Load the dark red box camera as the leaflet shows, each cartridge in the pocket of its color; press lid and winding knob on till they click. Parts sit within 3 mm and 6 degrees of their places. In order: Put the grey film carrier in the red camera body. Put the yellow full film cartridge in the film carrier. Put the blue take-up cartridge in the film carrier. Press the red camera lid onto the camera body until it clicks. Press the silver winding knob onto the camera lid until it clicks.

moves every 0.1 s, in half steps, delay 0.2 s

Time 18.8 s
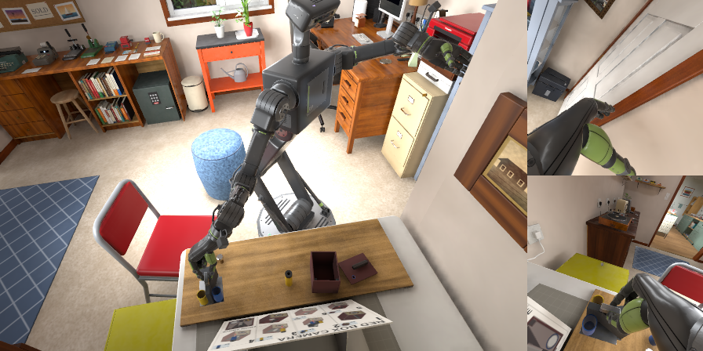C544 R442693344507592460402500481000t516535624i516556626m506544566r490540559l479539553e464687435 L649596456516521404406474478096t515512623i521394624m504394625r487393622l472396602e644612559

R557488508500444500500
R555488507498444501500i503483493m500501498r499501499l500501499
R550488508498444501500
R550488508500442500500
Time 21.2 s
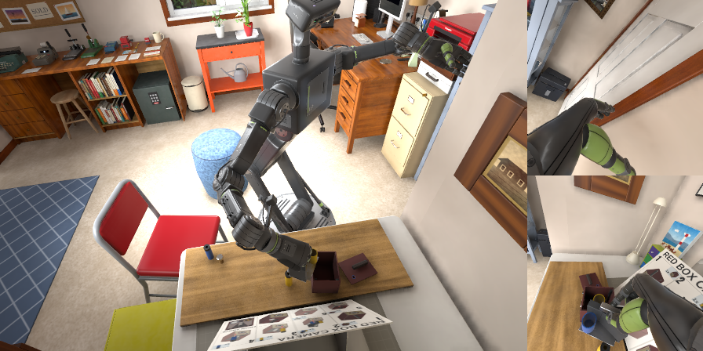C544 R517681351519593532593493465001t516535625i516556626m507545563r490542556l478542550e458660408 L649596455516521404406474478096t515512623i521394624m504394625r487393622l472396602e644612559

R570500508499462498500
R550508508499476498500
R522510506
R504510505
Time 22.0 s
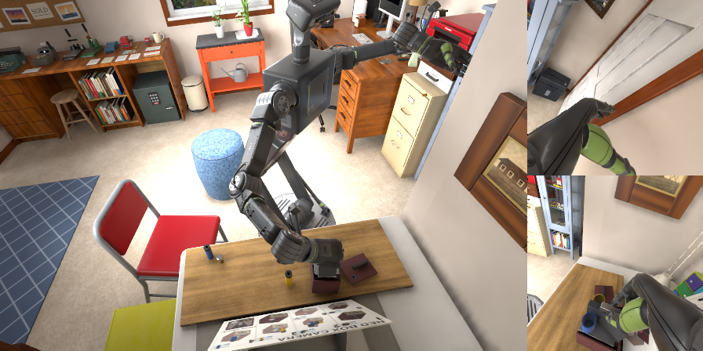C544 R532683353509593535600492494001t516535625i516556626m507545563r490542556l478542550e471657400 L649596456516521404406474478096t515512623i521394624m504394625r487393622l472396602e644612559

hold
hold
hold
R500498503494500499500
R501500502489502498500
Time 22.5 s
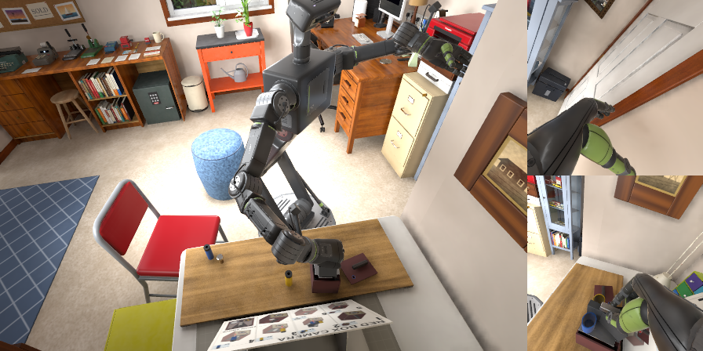C544 R532683353509593535600493494001t516535625i516556626m507545563r490542556l478542550e471657400 L649596455516521404406473478096t515512623i521394624m504394625r487393622l472396602e644612559

R502500503492502499500
R501500504
R500502503
R500506503
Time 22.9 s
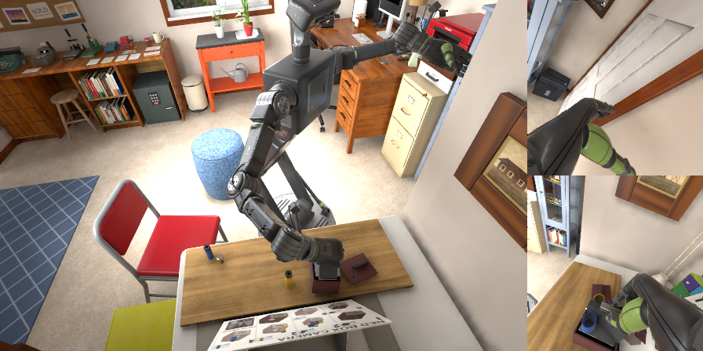C544 R533684353510595530599492493001t516535625i516556626m507545563r490542556l478542550e470658401 L649596455516521404406474478096t515512623i521394624m504394625r487393622l472396602e644612559

R500504507
R497500510
R495496511
R494496509
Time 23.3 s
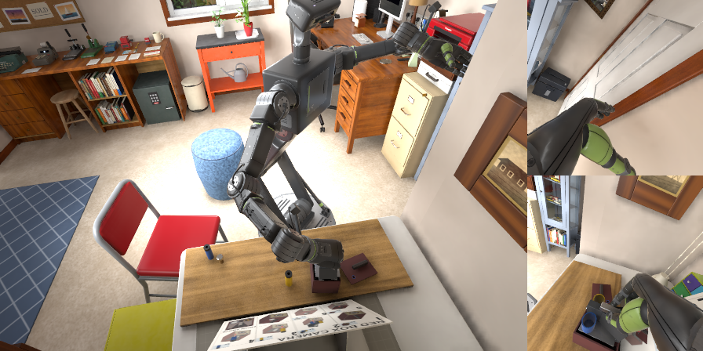C544 R533686353510595530599491493001t516535625i516556626m507545563r490542556l478542550e469659402 L649596455516521404406473478096t515512623i521394624m504394625r487393622l472396602e644612559

R495498506
R495500504
R495504504
R498506504
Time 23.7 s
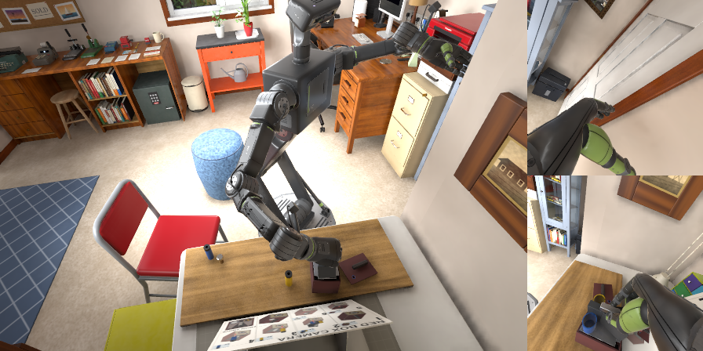C544 R532686354510595530599491493001t515535625i516556626m507545563r490542556l478542550e468659402 L649596455516521404406474478096t515512623i521394624m504394625r487393622l472396602e644612559

R501508502501500502500
R504508499502500503500
hold
hold
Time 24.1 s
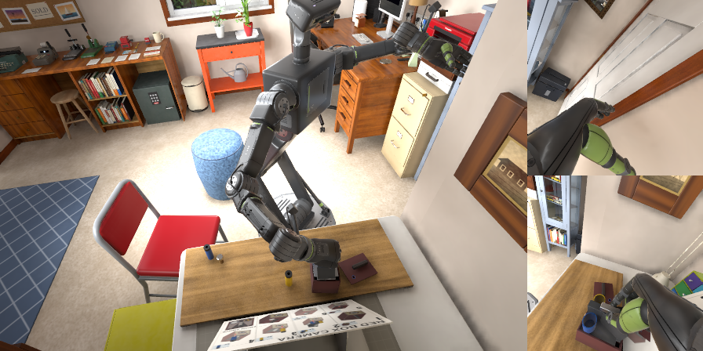C544 R531688354510595531599492493001t515535625i516556626m507545563r490542556l478542550e469660402 L649596455516521404406473478096t515512623i521394624m504394625r487393622l472396602e644612559

hold
R502504499502500503500
R506514495505500506500
R508522494505500506500
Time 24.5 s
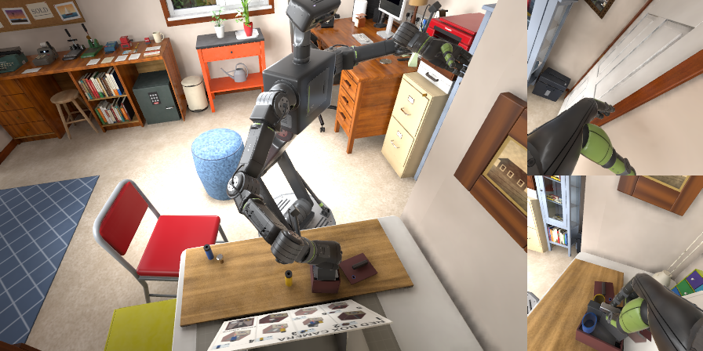C544 R532689354509594532600493493001t515535625i516556626m507545563r490542556l478542550e470660402 L649596455516521404406474478096t515512623i521394624m504394625r487393622l472396602e644612559

R506528495505500506500
R503536500
R500542503
R499544506
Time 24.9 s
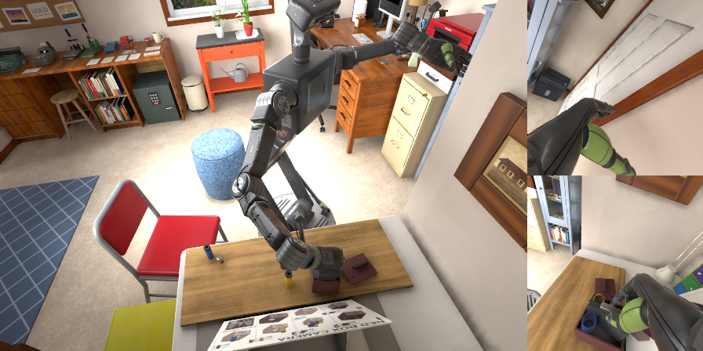C544 R533695352504593536600498493001t515535625i516556626m507545563r490542556l478542550e475661400 L649596455516521404406473478096t515512623i521394624m504394625r487393622l472396602e644612559

R500538503
R500530503
R501522502
R500514503
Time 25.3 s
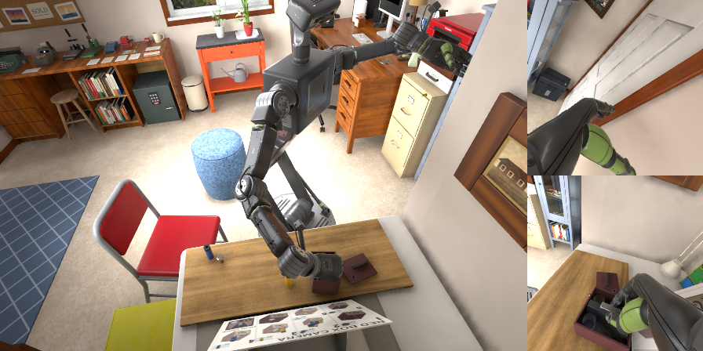C544 R533705352504593536600498493001t515535625i516556626m507545563r490542556l478542550e476663402 L649596455516521404406474478096t515512623i521394624m504394625r487393622l472396602e644612559

R500508503
hold
hold
hold
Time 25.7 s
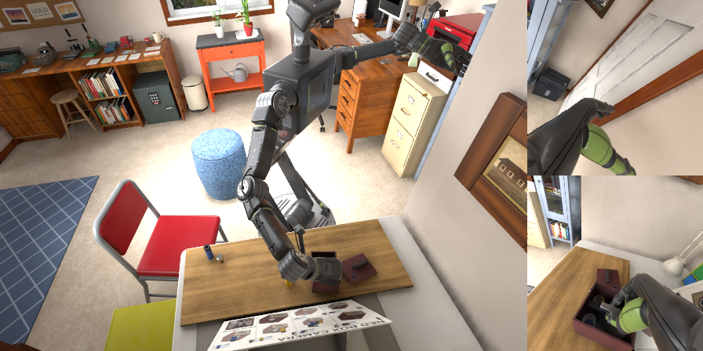C544 R533708352504593535600498493001t516535625i516556626m507545563r490542556l478542550e477664402 L649596456516521404406474478096t515512623i521394624m504394625r487393622l472396602e644612559

Rt501515495i502487495r500501500
Rt501505499i501496499r500501500
Rt500499500i500501500r500499500
Rt500497500i499503500r500499500
Rt500495500i499505500
Rt500494499i499508499m500498503r500499504l501498502
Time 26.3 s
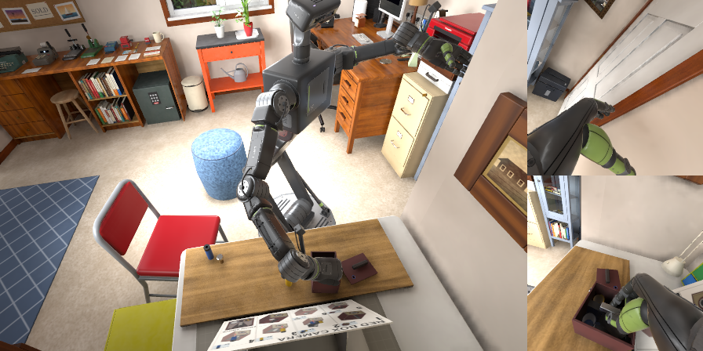C544 R533708352504593535600498493003t516533625i516557626m507545563r490542556l478542550e477664402 L649596456516521404406473478096t515512623i521394624m504394625r487393622l472396602e644612559

R500496503t500496499i499508499m500498505l501498505
Rt499500500i500504500m500499508r500499507l500499504
Ri500500501l500499506
Ri500498500m500500504r500500504
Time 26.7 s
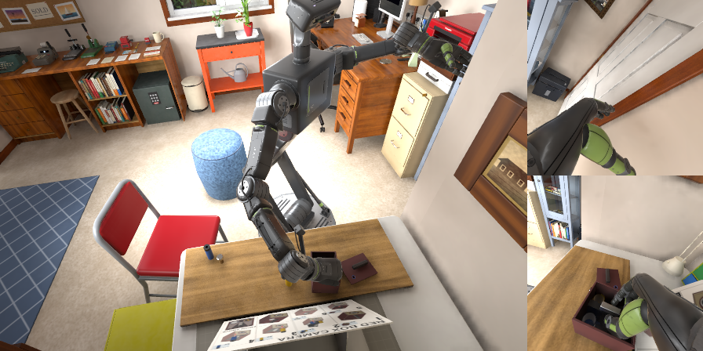C544 R533708352504593535600498493011t515528624i515565625m507543567r490541560l479540554e477664402 L649596455516521404406474478096t515512623i521394624m504394625r487393622l472396602e644612559

R500494503t500501500m500500502r500500502
Rm500500502r500500502l500500502
R500490503
R498476504m499501502
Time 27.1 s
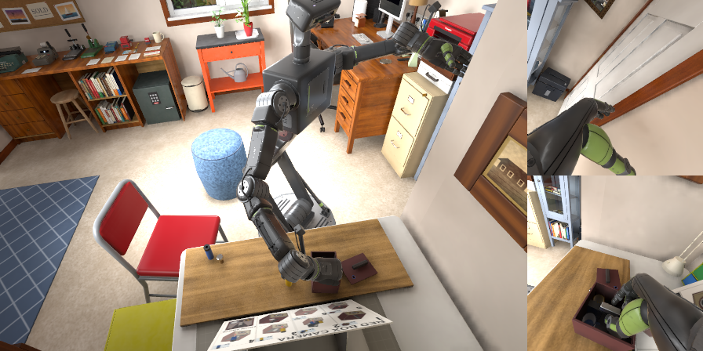C544 R533708352504593535600498493009t515529625i515564625m507543572r490541565l478539559e477664402 L649596455516521404406474478096t515512623i521394624m504394625r487393622l472396602e644612559

R497462502500502500500
R484460502502514499500
R472466503506530498500l501500500
R464480504509544499500
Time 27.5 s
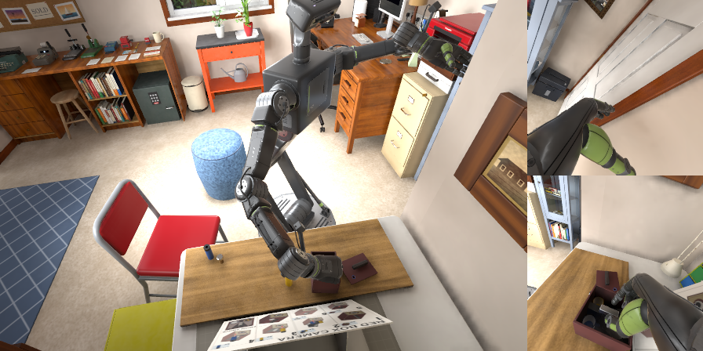C544 R533702352505593535600498491009t515530625i515564625m506544574r490541566l478539560e473663402 L649596455516521404406473478096t515512623i521394624m504394625r487393622l472396602e644612559

R462490503510552497500
R462496503509556496500
R465498503508556494500
R468498504508556494500
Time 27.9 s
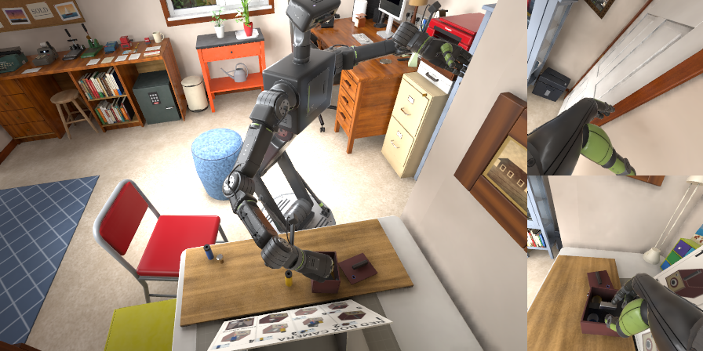C544 R525699352520591537590498457009t515530625i515564625m506544574r490541566l479539560e460665411 L649596456516521404406474478096t515512623i521394624m504394625r487393622l472396602e644612559

R471496504508556494500
R471496504508556494500
R469498505507556493500
R470498507504558492500
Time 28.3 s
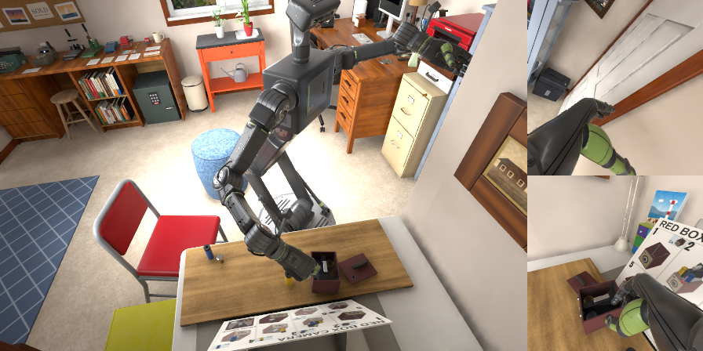C544 R519699352539587530564498423009t515530625i515564625m506544574r490541566l479539560e451671424 L649596456516521404406474478096t515512623i521394624m504394625r487393622l472396602e644612559

R472496506504558492500
R473496507503556490500
R473498507503556490500
R470498507502556489500
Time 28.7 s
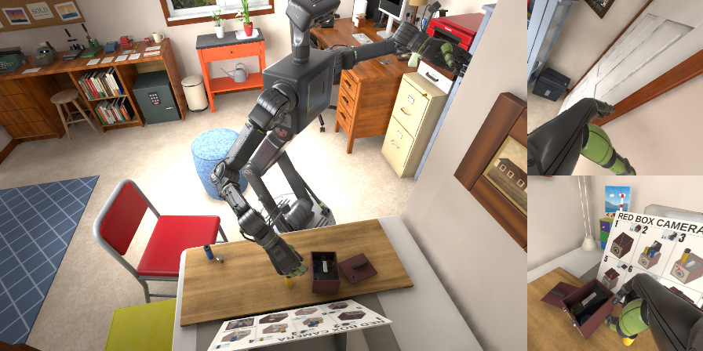C544 R513698352554583513525499403009t515530625i515564625m506544574r490541566l479539560e448677438 L649596456516521404406474478096t515512623i521394624m504394625r487393622l472396602e644612559

R470498507500556490500
R469500508499556491500
R468500506497554490500
R468502506499548491500
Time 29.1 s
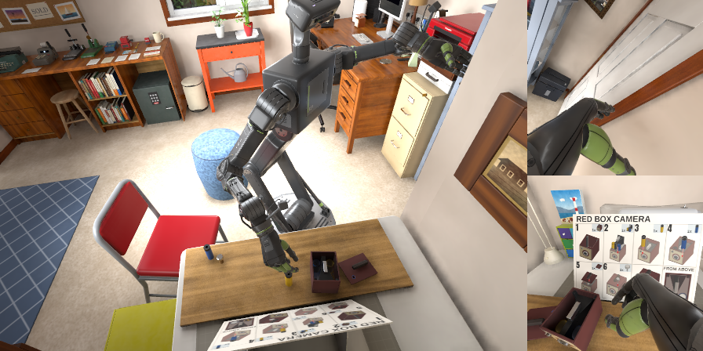C544 R506698352561578489483499401009t515530625i515564625m506544574r490541566l479539560e454686451 L649596456516521404406474478096t515512623i521394624m504394625r487393622l472396602e644612558

R474504504498536494500
R482506503499520498500
R491508501
R496506501
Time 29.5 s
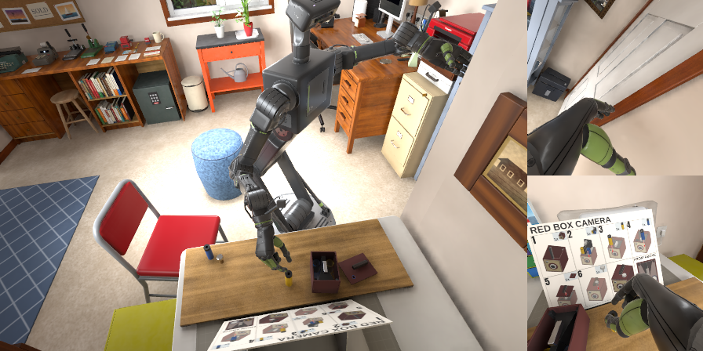C544 R500699353559575469453500412009t515530625i515564625m506544574r490541566l479539560e462692459 L649596456516521404406473478096t515512623i521394624m504394625r487393622l472396602e644612558

R497504502500500500500
hold
hold
hold
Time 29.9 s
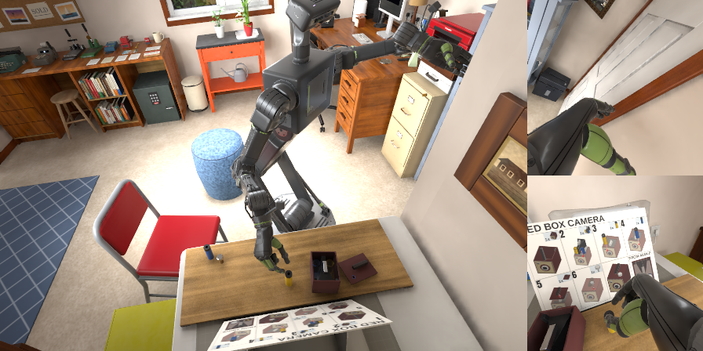C544 R499701353558575468452500413009t515530625i515564625m506544574r490541566l479539560e463693459 L649596456516521404406474478096t515512623i521394624m504394625r487393622l472396602e644612558

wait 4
R500498500
R500500500
hold
hold
hold
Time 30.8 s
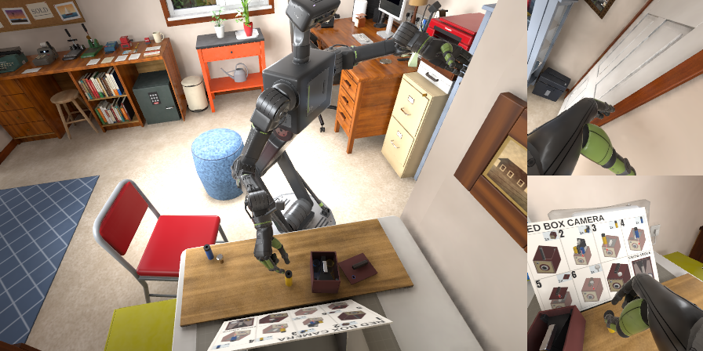C544 R499701352558575468452500412009t515530625i515564625m506544574r490541566l479539560e463693459 L649596456516521404406473478096t515512623i521394624m504394625r487393622l472396602e644612558

R502514499t500492500i500508500
R506530495
R509534496
R509530496
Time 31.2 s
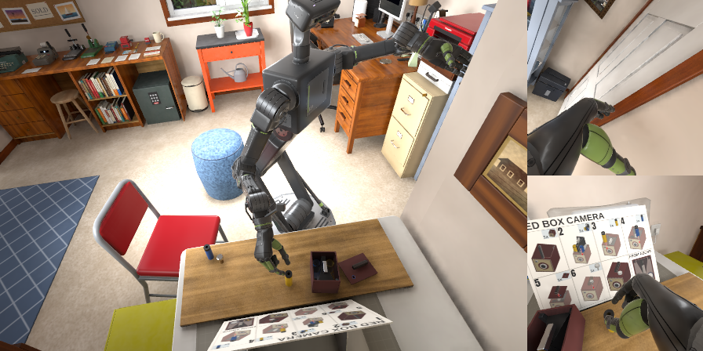C544 R500705352558575468452500412018t515524625i515570625m506544574r490541566l479539560e464693459 L649596456516521404406473478096t515512623i521394624m504394625r487393622l472396602e644612558

R506522498
R504514499
R503508500
R501504502
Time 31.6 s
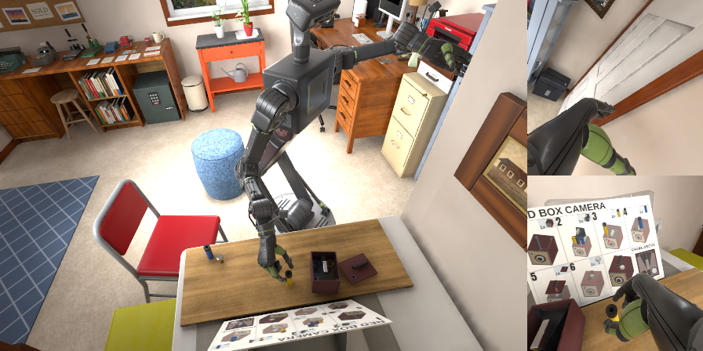C544 R501710351558575468452500412021t515522625i515572625m506544574r490541566l479539560e466694460 L649596456516521404406473478096t515512623i521394624m504394625r487393622l472396602e644612558

hold
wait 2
Rt500506500i499496500
hold
Rt500506500i500495500
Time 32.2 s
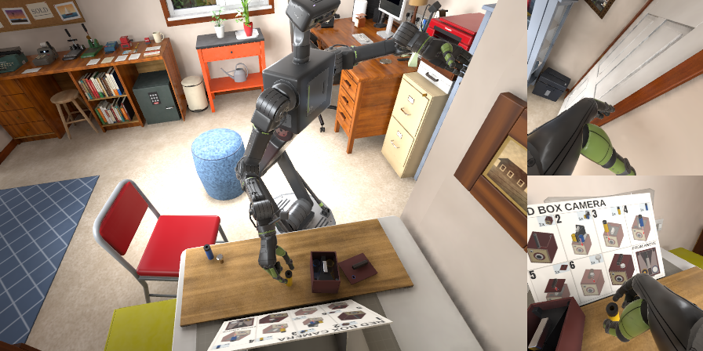C544 R502711351558575468452500413021t515522625i515572625m506544574r490541566l479539560e467694460 L649596456516521404406473478096t515512623i521394624m504394625r487393622l472396602e644612558

Rt500505500i500495500
Rt500505500i500495500
Rt500504500i500495500
Rt500500499i500497500
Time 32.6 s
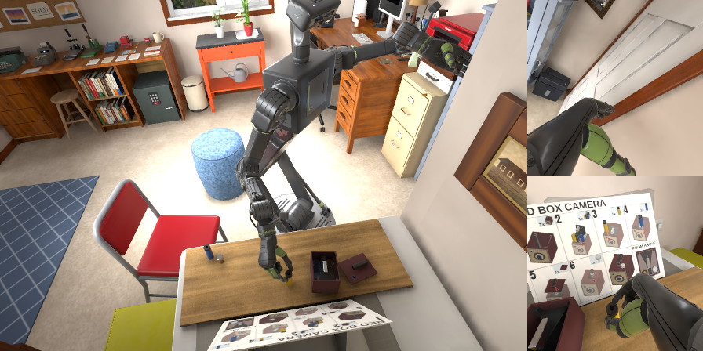C544 R502711351558575468452500413010t515529625i515566625m506544574r490541566l479539560e467694460 L649596456516521404406473478096t515512623i521394624m504394625r487393622l472396602e644612558

Rt501505498i501494498m500500499l500500499
Rt501511497i502490497m500500497r500500497l500500498
Rt501516496i502487496l501500497
R498490501m500500497r500500497
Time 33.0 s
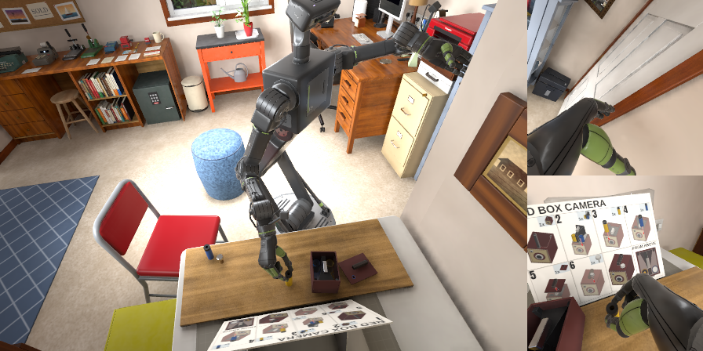C544 R502711351558575468452500413008t515530624i515564625m506544574r490541566l479539559e467694460 L649596456516521404406473478096t515512623i521394624m504394625r487393622l472396602e644612558

R498474501m500500497r500500497l501500497
R501450502i502487496m500500497r500500497
R502430503t502513496m500500497r500500497l500500498
R515416507m500500497r500500497l500500498e491492467
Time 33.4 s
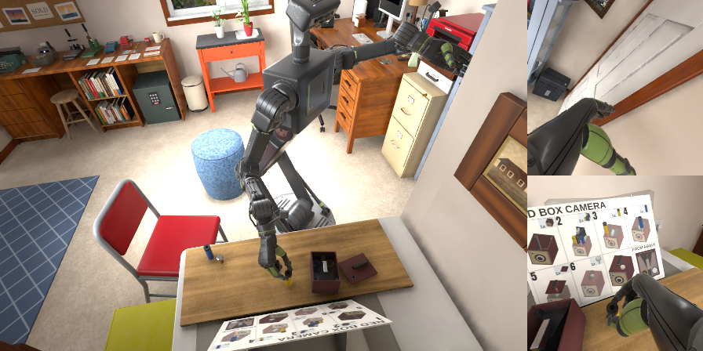C544 R502708351558575468451500413007t515532624i516564625m506544570r490540561l479539556e466694459 L649596456516521404406473478096t515512623i521394624m504394625r487393622l472396602e644612558

R534410513e498494457
R557420520m500500497r500501498l500501498e517500455
R580444526e536508461
R594468531m500500497r499501498e549512472
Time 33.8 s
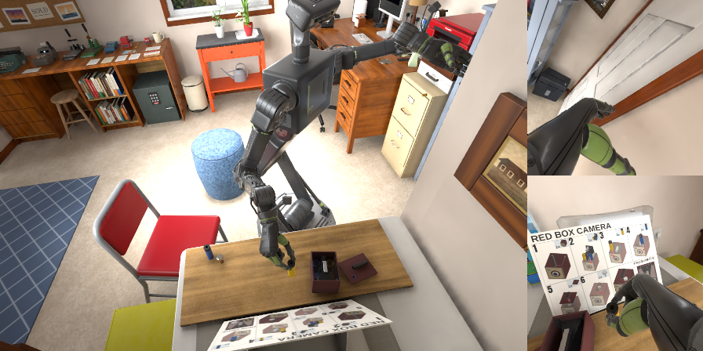C544 R507690352558575468451500413007t515532624i516564625m506544566r491540558l479539553e466693450 L649596456516521404406474478096t515512623i521394624m504394625r487393622l472396602e644612558

R601486533e556514482
R592496532m500501498r499501499l500501499e555514490
R576502526e546512496
R550504518e532508499
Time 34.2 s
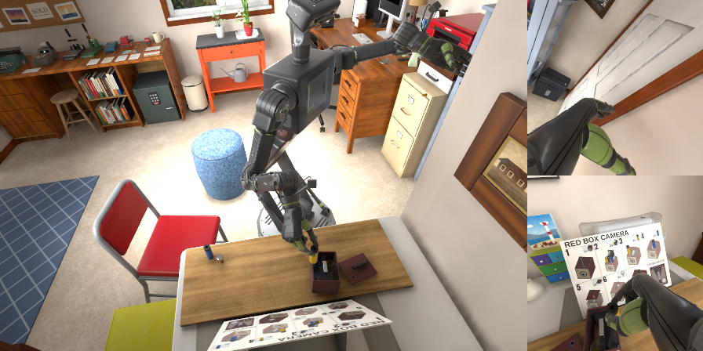C544 R528684359558575468451500413007t515532624i516564625m506544563r490541557l479540552e478696446 L649596456516521404406473478096t515512623i521394624m504394625r487393622l472396602e644612558

R524506510r500501499l500501499e515504504
R508506504e505502504
R501502502e501502502
R500500503
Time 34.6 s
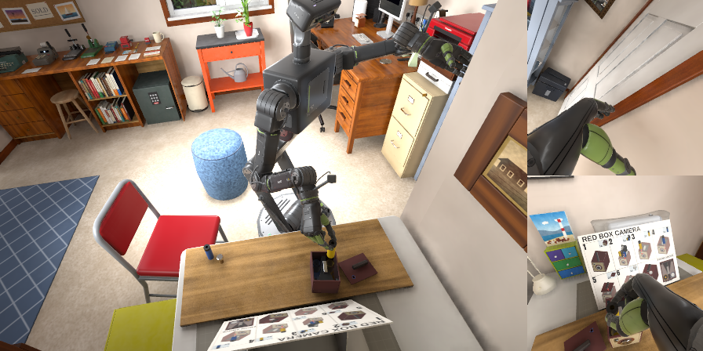C544 R538686362558575468452500412007t515532624i516564625m506545562r490542556l478541551e483697446 L649596456516521404406473478096t515512623i521394624m504394625r487393622l472396602e644612559

hold
hold
hold
hold
hold
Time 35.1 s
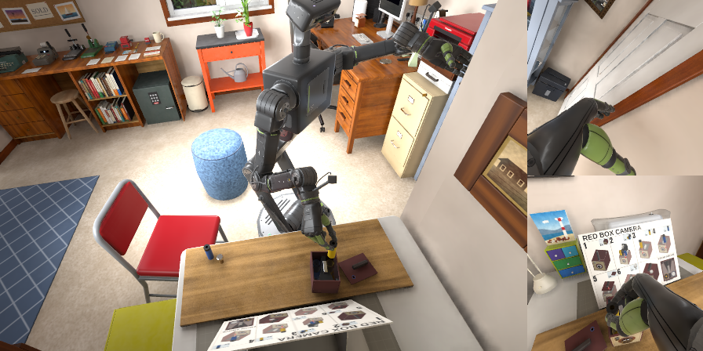C544 R538686362558575468452500412007t515532624i516564625m506545562r490543556l478542551e483697446 L649596456516521404406473478096t515512623i521394624m504394625r487393622l472396602e644612559

R501504502499500498500
R501510502498500497500
R500514503
R500516503
R498524501
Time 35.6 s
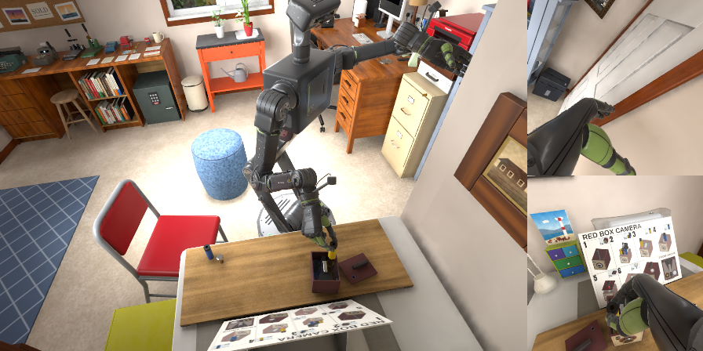C544 R538688362559574467452500412007t515532624i516564625m506545562r490543556l478542551e482698449 L649596456516521404406473478096t515512623i521394624m504394625r487393622l472396602e644612558

R498532501t503513496
R498530501
R500526503
R500520503
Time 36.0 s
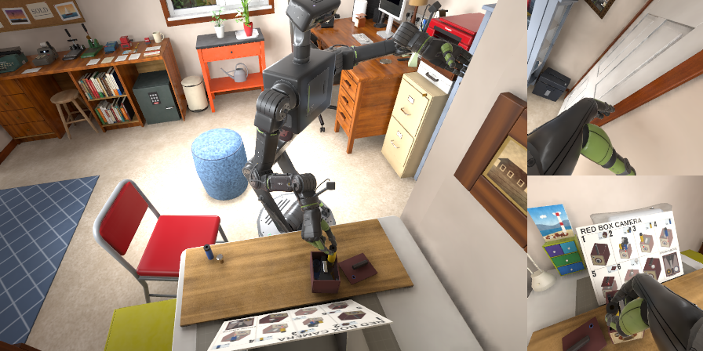C544 R538695362559574468452500412007t516532624i516564625m506545562r490543556l478542551e481698453 L649596456516521404406473478096t515512623i521394624m504394625r487393622l472396602e644612558

R498516501
R498514501
R498514501e494500505
R498516501e486498501
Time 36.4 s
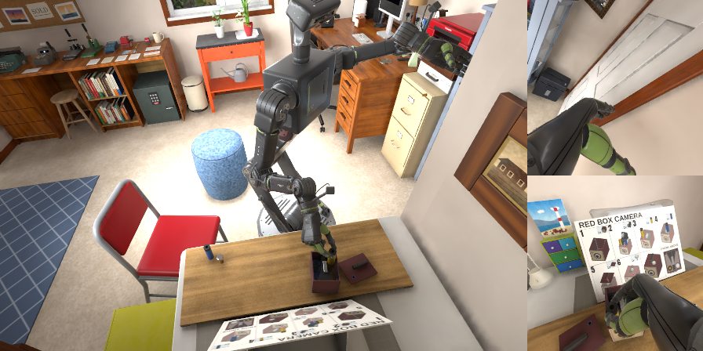C544 R538699362559574468452500412007t517532624i516564625m506545562r490543556l478542551e481699456 L649596456516521404406473478096t515512623i521394624m504394625r487393622l472396602e644612558

R498522501e483496500
R498528501t498513496e489498505
R501532502e496500508
hold
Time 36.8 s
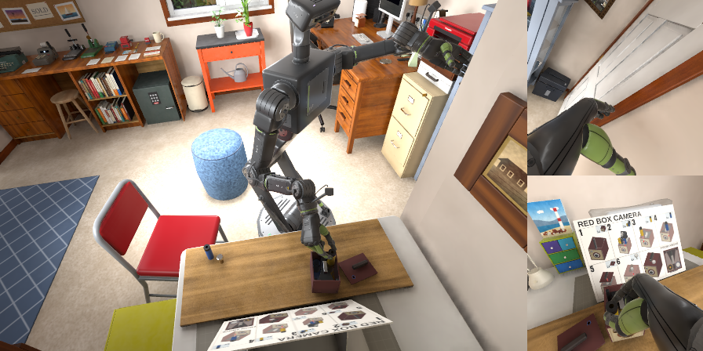C544 R538700362560573466452498413007t520533624i516564625m506545562r490543556l478542551e478698456 L649596456516520403406473479096t515512623i521394624m504394625r487393622l472396602e644612558

hold
hold
Rt499505499
Rt499505498m500500501
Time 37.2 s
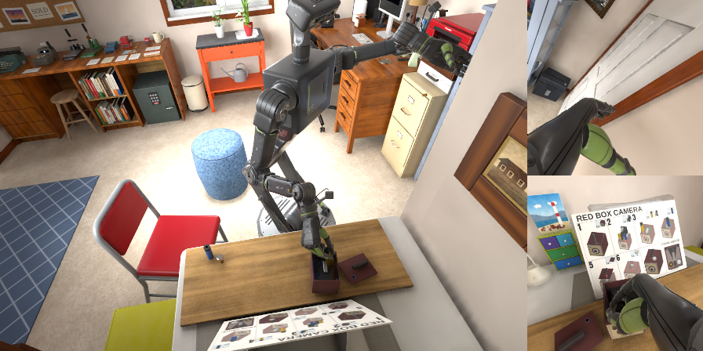C544 R538704362559574467452500412000t518540622i517554622m506545561r490543556l478542551e478698456 L649596456516521404406473478096t515512623i521394624m504394625r487393622l472396602e644612558

Rt498500499i499501500m500500502r500499502l500499501
Rt497491501i498509502m500498507r500499504l501499503
Rt497485503i498514503m500499508r500498508l501498507
Rt498485502i499514502m500499511r500499505l501499505
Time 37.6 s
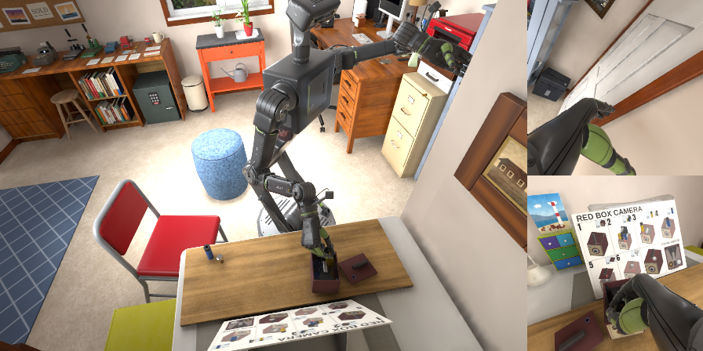C544 R538704362559574467452499412000t517538622i516557623m506545563r490542558l478541552e478698456 L649596456516521404406473478096t515512623i521394624m504394625r487393622l472396602e644612558

Rt499491501i499507501m500500509
Rm500500508r500500502l500500502
hold
Rt500501500m500501506r500500502l500500502
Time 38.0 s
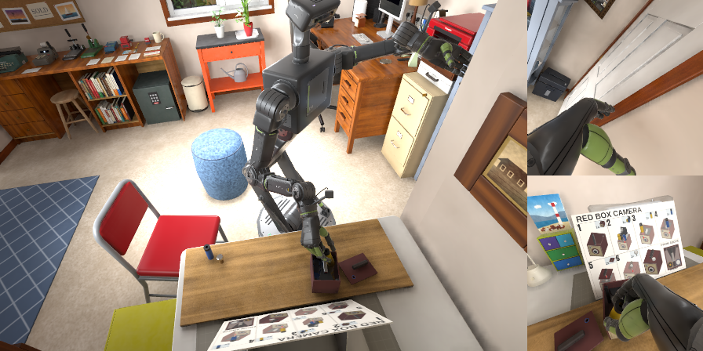C544 R538703362559574467452499413017t515524624i515570625m506543572r490541563l479540557e478698456 L649596456516521404406473478096t515512623i521394624m504394625r487393622l472396602e644612558

R502506499t500501500r500500502
R502502499m499502506
R499488498l501499501
R492474499
